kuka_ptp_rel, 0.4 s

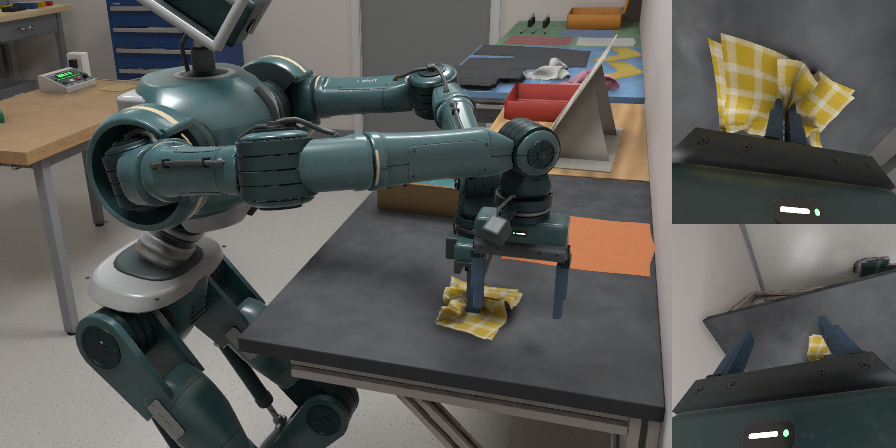R joints 105 27 -105 66 -75 88 -53, 577 -191 892, 0 0 -100, -100 -1 0, 90. L joints 97 5 -107 74 101 -76 68, 491 -25 794, 0 -1 -100, 1 -100 1, 4. Torso joints 263. Base. Camera 683 -1078 1358, -35 86 -37, 93 36 -4

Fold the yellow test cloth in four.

R: PTP_REL {A1 0.03, A2 0.05, A3 0.00, A4 0.12, A5 -0.01, A6 -0.01, A7 0.06}
L: PTP_REL {A1 2.25, A2 0.54, A3 1.95, A4 0.40, A5 1.37, A6 -2.70, A7 -0.18}
L: GRIP(2.4)
